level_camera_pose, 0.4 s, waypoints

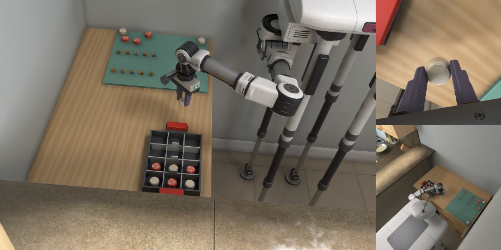R 64 1050 1093, 0 100 1, -67 -1 74, 31. Base. Camera 1140, 6 74 68, 100 -8 0
R516763523500600501433499574031 B500500500

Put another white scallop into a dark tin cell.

R522762486500600501432500574030
